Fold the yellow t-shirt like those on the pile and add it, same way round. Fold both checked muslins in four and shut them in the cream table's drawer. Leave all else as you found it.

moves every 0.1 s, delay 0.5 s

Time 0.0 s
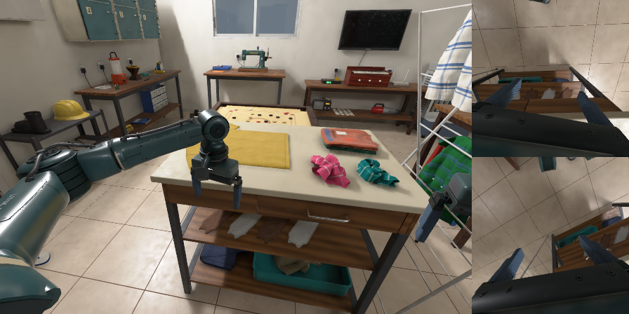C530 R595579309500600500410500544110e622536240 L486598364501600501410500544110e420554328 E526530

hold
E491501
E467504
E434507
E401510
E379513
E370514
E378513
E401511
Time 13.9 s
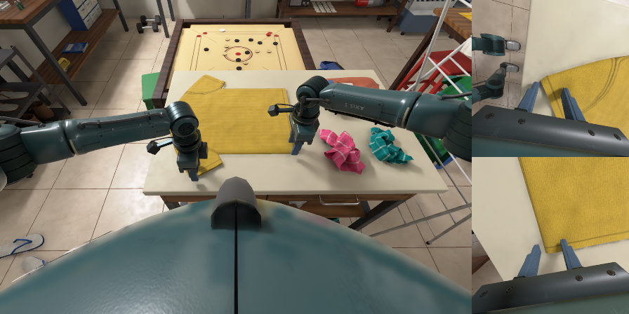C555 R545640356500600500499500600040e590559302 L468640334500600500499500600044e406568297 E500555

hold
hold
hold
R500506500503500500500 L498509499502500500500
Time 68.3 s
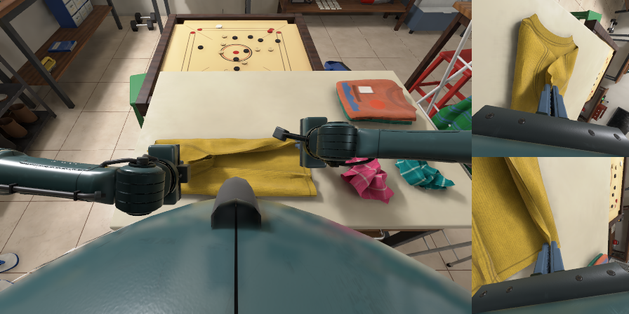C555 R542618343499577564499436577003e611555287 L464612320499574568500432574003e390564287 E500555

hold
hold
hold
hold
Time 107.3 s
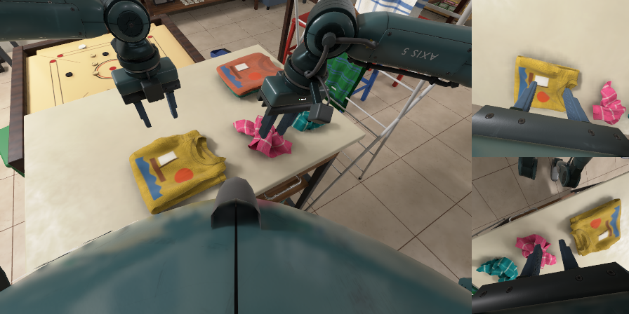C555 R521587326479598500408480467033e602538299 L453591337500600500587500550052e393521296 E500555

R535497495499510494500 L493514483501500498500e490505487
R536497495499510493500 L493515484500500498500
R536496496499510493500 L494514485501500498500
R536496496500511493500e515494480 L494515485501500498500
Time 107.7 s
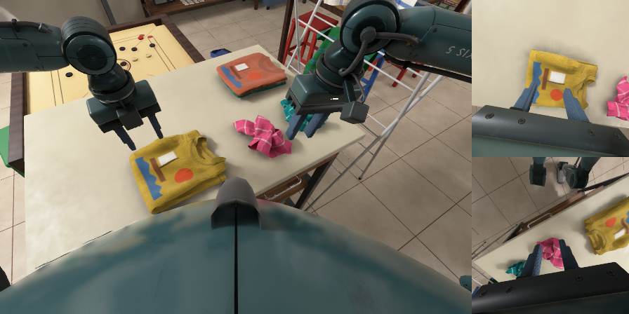C555 R535585323485599500404486477033e611536292 L447596325505600503587494550052e382525285 E500555

R535498496500511495500e515495478 L496519489
R533499497499510497500e515497477 L498522494
R527500498499507499500 L499520497
R518500499500505500500 L499514500
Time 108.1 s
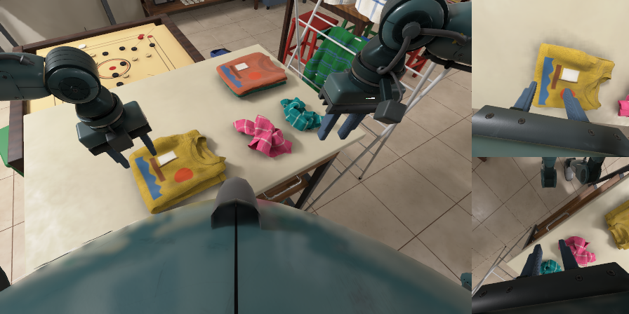C555 R551583321495600500400495493033e618534283 L444602318508600505586491550052e377527279 E500555

R509500499 L499507500
R503500500 L500502500
hold
hold
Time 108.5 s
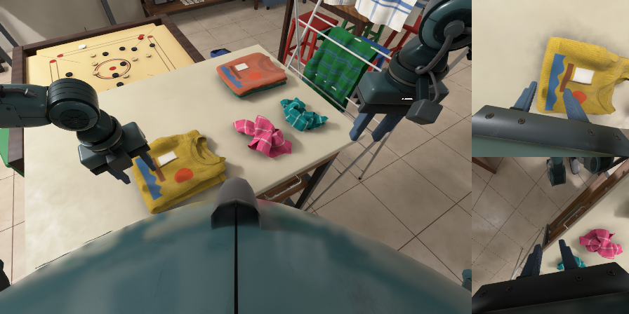C555 R565583320500600500400500507033e624533274 L443611314509599505586490550052e375531278 E500555

L500503500
L500507500
L500510500
L500513500
L500514500
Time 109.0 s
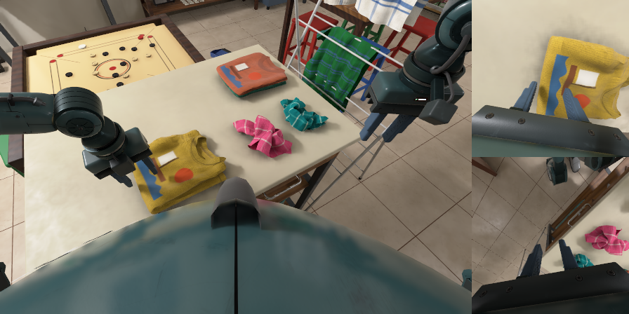C555 R568583319500600500400500510033e625533272 L442613314509599505586490550052e376532278 E500555

L500513500
L500510500
L500506500
L500503500
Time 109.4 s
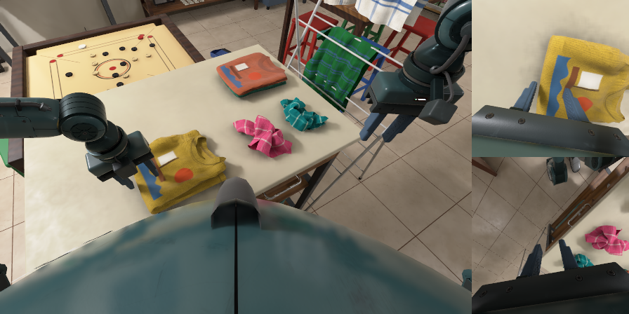C555 R568583319500600500400500510033e625533272 L442617314509600505586490550052e376534279 E500555

hold
hold
hold
hold
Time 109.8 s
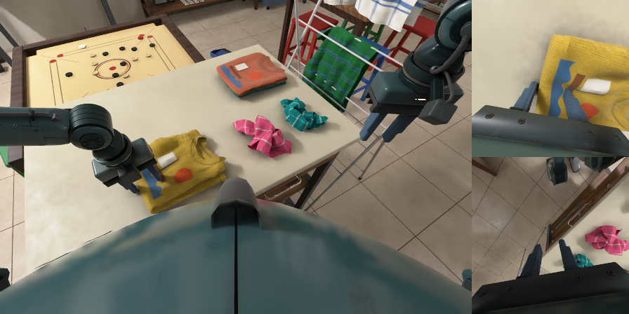C555 R568583319500600500400500509033e625533272 L443621315509599505586490550052e377535281 E500555

hold
hold
L500503500
L500504500
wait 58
L500504500500501499494
hold
hold
L499504500500500500494
hold
L499504499499500500494
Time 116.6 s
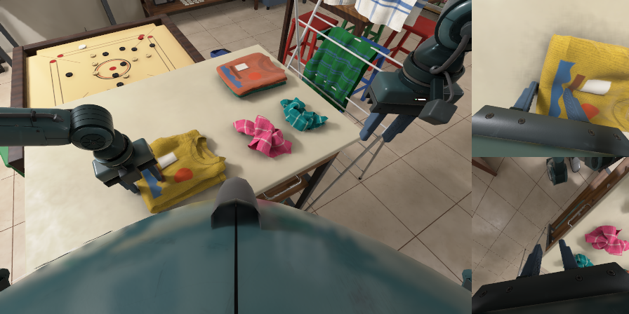C555 R568583320500600500400500509033e625533272 L442621315509599505586490550052e377535281 E500555

hold
L499504499499500501494
hold
L498504499500500501494
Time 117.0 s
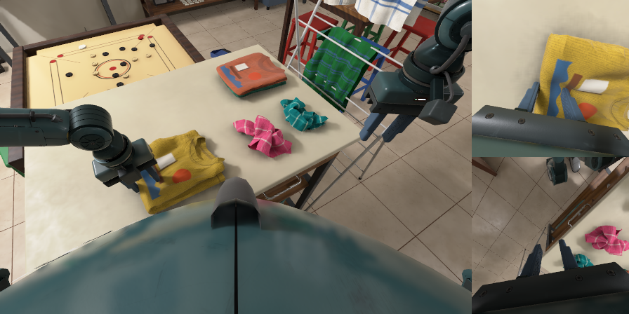C555 R568583320500600500400500509033e625533272 L443621315509599506586489549041e377536280 E500555

hold
L498504498499500501494
hold
L498504498499499501494
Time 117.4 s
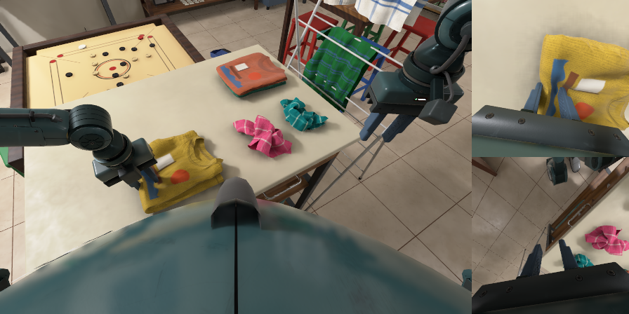C555 R568583320500600500400500509033e625533272 L443621315510599505586489549030e377536280 E500555

hold
L498505498499500501494
hold
L499505498499500501496
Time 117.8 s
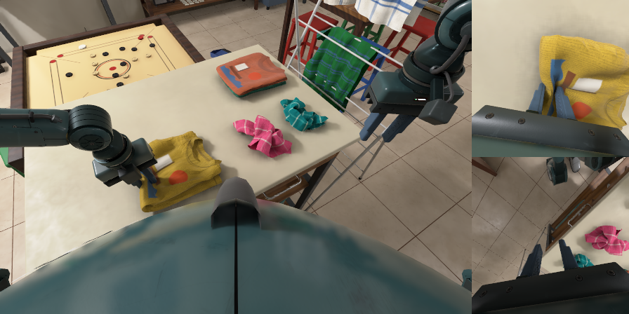C555 R568583320500600500400500509033e625533272 L443621315510599506586488549020e377536280 E500555

hold
L498505498499500501496
L498505498499500501504
hold
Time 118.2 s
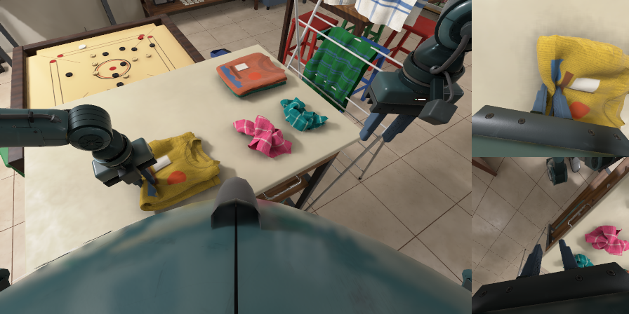C555 R568583320500600500400500509033e625533272 L443621315510599506586488549013e377536280 E500555

L499505498499500501504
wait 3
L499499498499500501490
L499493499499500500500
L501485500
L502479501500500499500e498490496
L503478502e499488498
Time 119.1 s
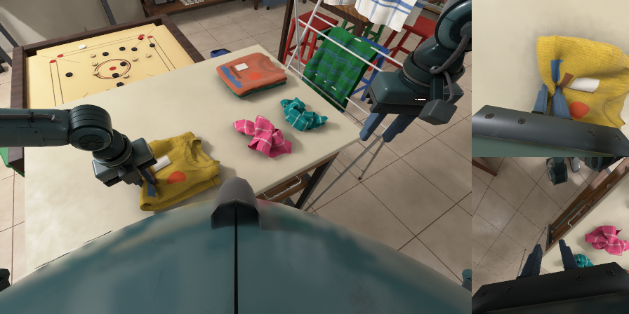C555 R568583320500600500400500509033e625533272 L443621315510599506586488549011e377536280 E500555

L504478503501500499500
L506477503501500498500
L506478503
L507479504501500499500
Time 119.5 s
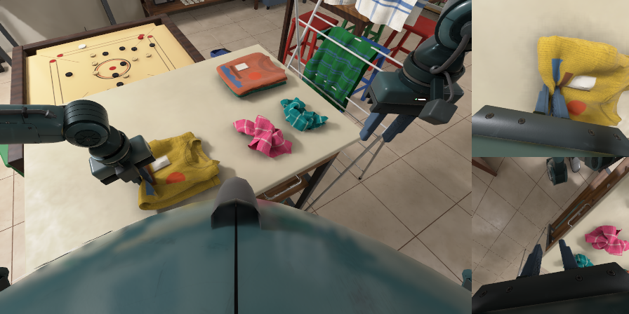C555 R568582319500600500400500509033e625533272 L443616315510599506586488549008e376533279 E500555

L508479505501500498500
L509479505501500498500
L510479506501500498500
L511480506501500498500
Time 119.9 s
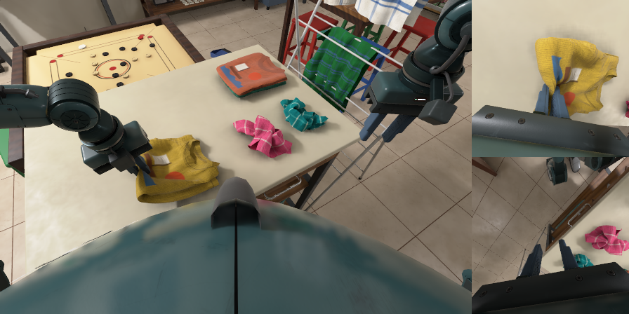C555 R568583319500600500400500509033e625533272 L445606316512599507586486549008e375529278 E500555

L511480506501500497500
L511480507501500497500e503490503
L511481507501500498500
L512481507501500499500
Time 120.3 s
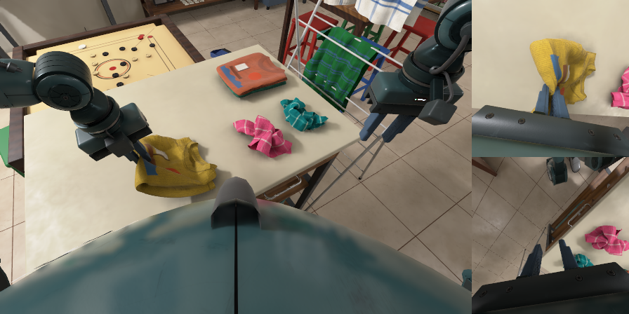C555 R568583319500600500400500509033e625533272 L449597318514599508586483549008e376526279 E500555

L512482507501500498500
L512482507501500498500
L512481507501500498500
L511481508
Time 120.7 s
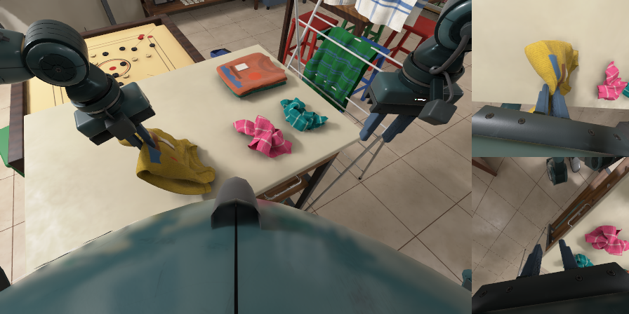C555 R568583319500600500400500509033e625533272 L453588321518598510585479548008e378522281 E500555

L510481509501500499500
L509481510501500499500
L507480510e507489504
L506480510501500499500
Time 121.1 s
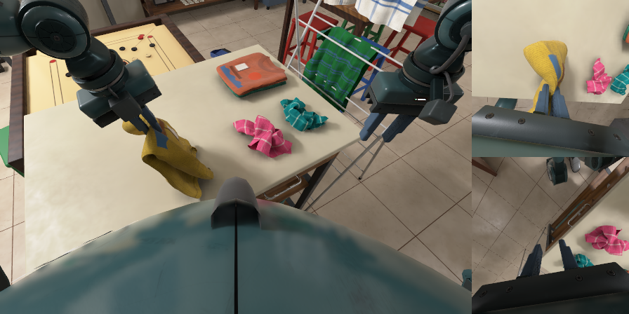C555 R568583319500600500400500509033e625533272 L459579324520597511585477548008e382519284 E500555

L507481509
L506485507
L504490505
L502495503500500499500
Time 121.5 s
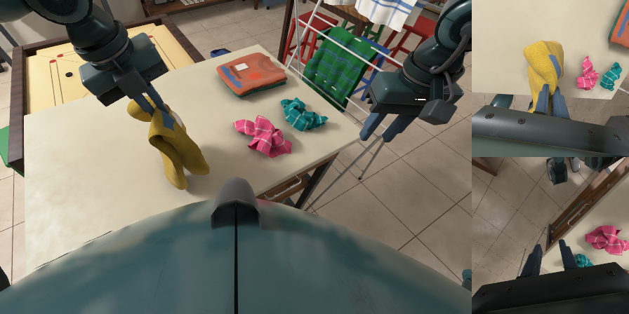C555 R568583319500600500400500509033e625533272 L463571328521597512584475548008e385515287 E500555

hold
hold
hold
hold
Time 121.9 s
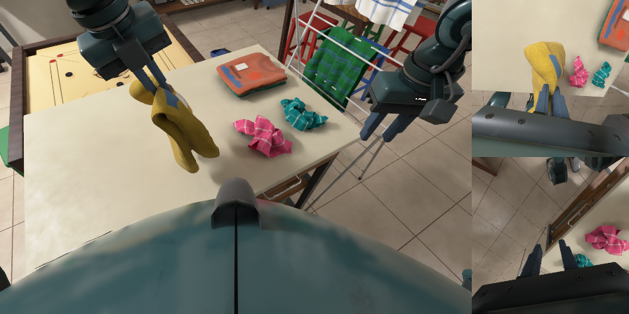C555 R568582319500600500400500509033e625533272 L465563331522597513584475548008e388512288 E500555

hold
hold
hold
hold
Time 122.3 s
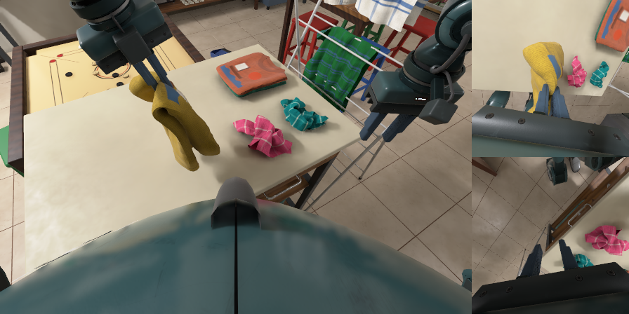C555 R568582319500600500400500509033e625533272 L466562332523597513584474548008e388512288 E500555

hold
hold
hold
hold
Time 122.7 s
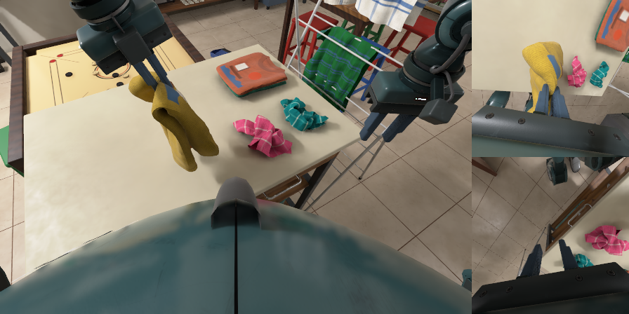C555 R568582319500600500400500509033e625533272 L466562332523597513584474548008e388512288 E500555

hold
hold
hold
hold
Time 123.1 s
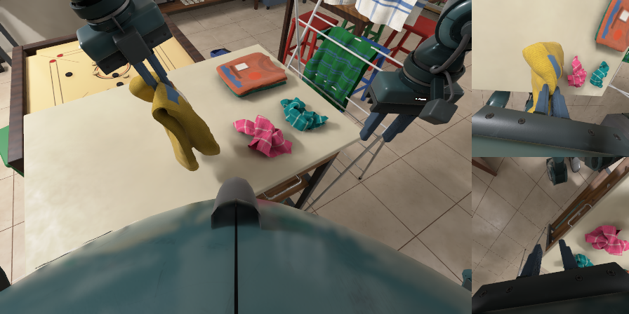C555 R568582319500600500400500509033e625533272 L466562332523597513584474548008e388512288 E500555

hold
hold
hold
hold
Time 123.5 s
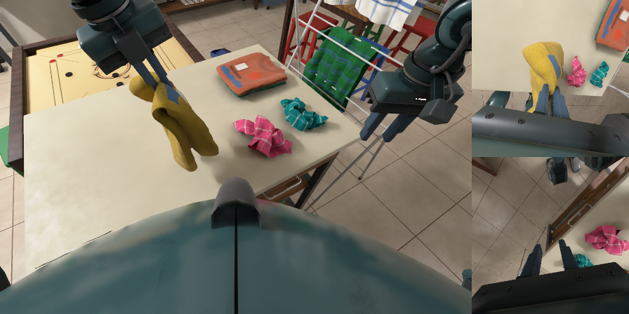C555 R568582319500600500400500509033e625533272 L466562332523597513584474548008e388512288 E500555

hold
hold
hold
hold
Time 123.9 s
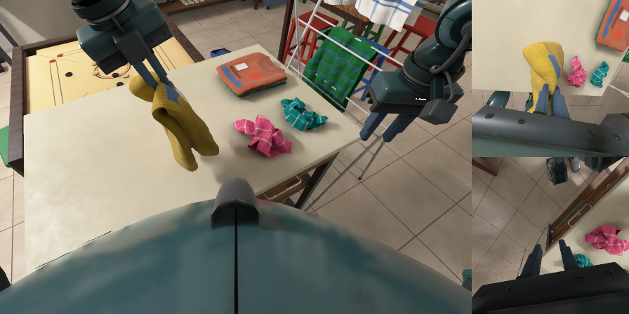C555 R568582319500600500400500509033e625533272 L466562332523597513584474548008e388512288 E500555

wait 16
R501500498 L499499506
R503499495500501500500 L499499512501499500500
R506498493500502500500 L500499518502499500500
R507498492500502500500 L500498522503499500500
R507498492 L499498524e507498506
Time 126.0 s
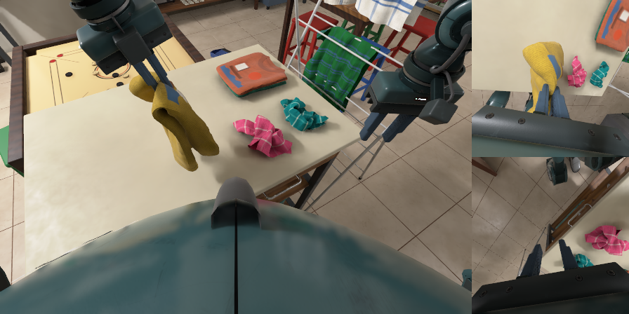C555 R568582319500600500400500509033e625533272 L466562332523597513584474548008e388512288 E500555

R507498492500502500500 L499498524502500499500e508497506
R507498491 L499498524503500499500
R507498491500502500500 L499498524503499500500
R508498491500502500500 L499498524503499500500
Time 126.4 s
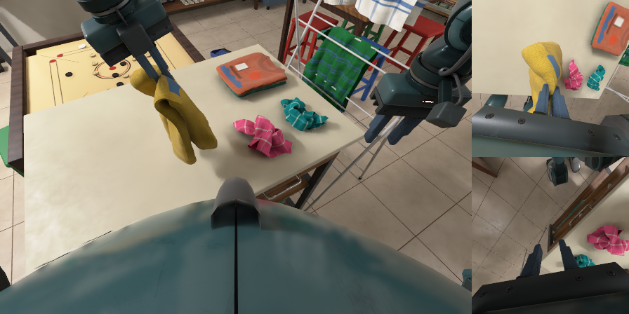C555 R570582317500600500401500512033e627533268 L465562339522596515583473548008e390513291 E500555

R508498491500502500500 L500498524
R507498491499502499500 L499498524503499500500
R506499492499502499500 L499498523
R505499494 L499499519502500499500
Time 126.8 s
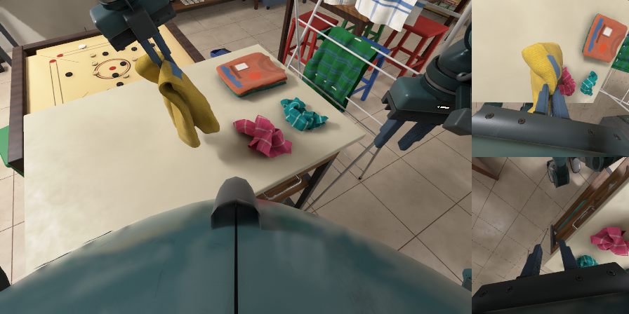C555 R573581313500600500401500514033e629533263 L465561350523596518583471548008e394512294 E500555

R504499495500501501500 L500499513
L500499506501500500500
R501500499500500500500
R500500500
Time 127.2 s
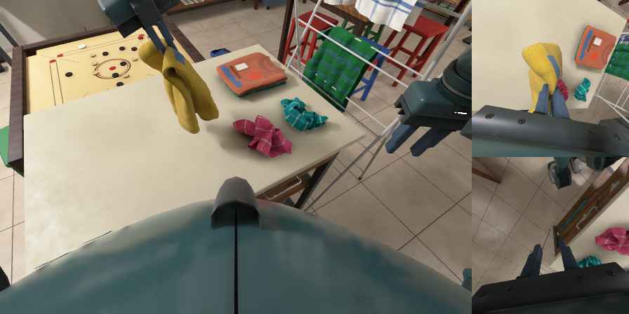C555 R576580309501600500402501517033e630533258 L465560361522595522583470548008e398513298 E500555

hold
hold
hold
hold
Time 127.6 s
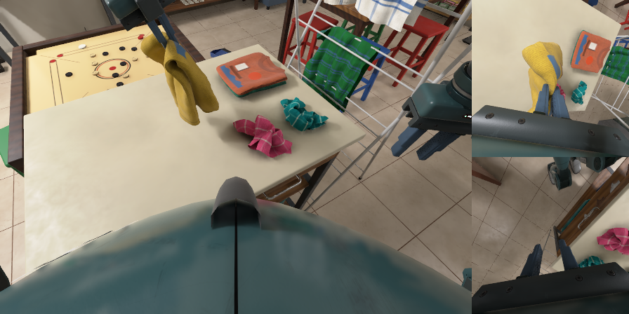C555 R577580308500600500402500518033e631533256 L465560364523595523583469547008e399514299 E500555

hold
hold
B501497500
B504492499
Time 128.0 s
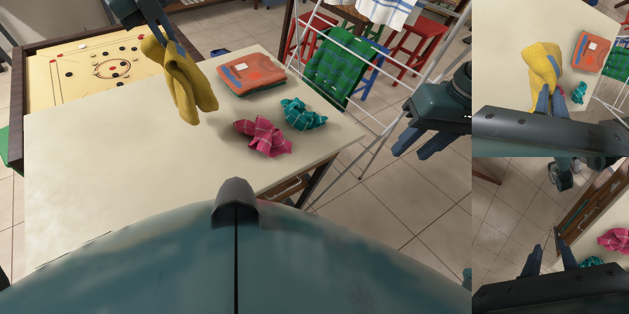C555 R577580308500600500402500518033e631533256 L465560364523595523583469547008e399514299 E500555

B508487499
B511481499
L501500501 B514476499
B516472498
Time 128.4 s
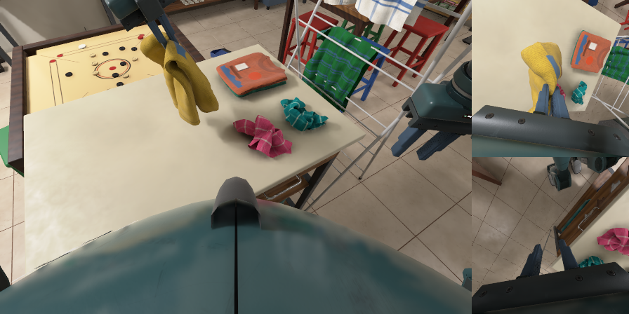C555 R577580308500600500402500518033e631533256 L465560364523595523583469547008e400514299 E500555

B518469497
B519467497
B519466498
B519465498
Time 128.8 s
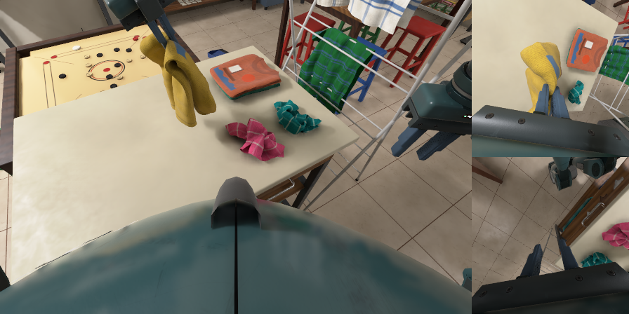C555 R577580308500600500402500518033e631533256 L465560364523595523583469547008e400514299 E500555

B520465498
B519467497
B517470498
B515474498
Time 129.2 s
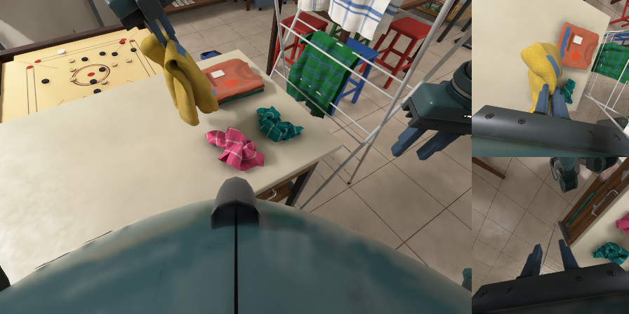C555 R577580308500600500402500518033e631533256 L465560364523595522583469547008e400514299 E500555

B513478498
B510483499
B506488500
B503494500
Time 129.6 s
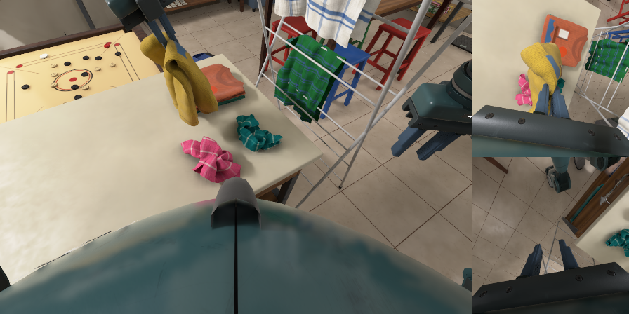C555 R577580308500600500402500518033e631533256 L465560364522595522583469547008e399514299 E500555

hold
hold
hold
hold
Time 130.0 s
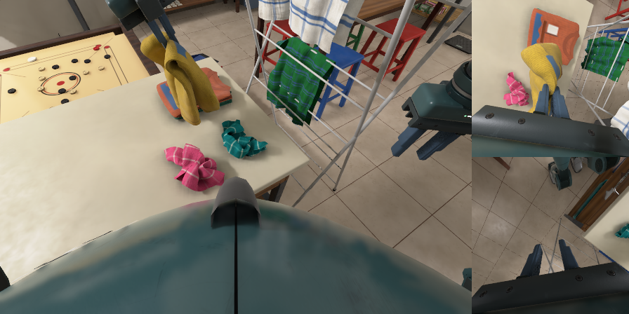C555 R577580308500600500402500518033e631533256 L465560364522595522583469547008e399514299 E500555

hold
hold
hold
hold
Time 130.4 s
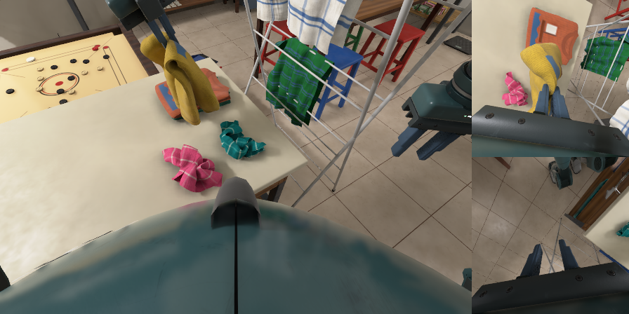C555 R577580308500600500402500518033e631533256 L465560364523595523583469547008e400514299 E500555

hold
hold
hold
hold
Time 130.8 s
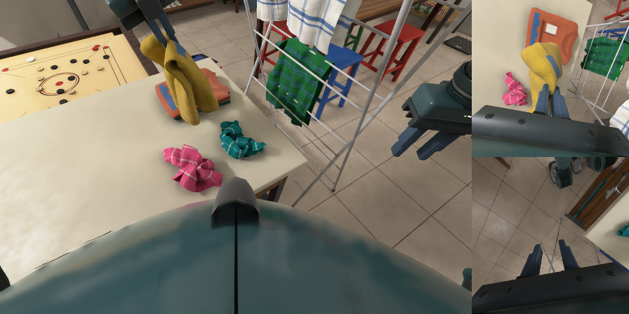C555 R577580308500600500402500518033e631533256 L465560364523595523583469547008e399514299 E500555

hold
hold
hold
hold
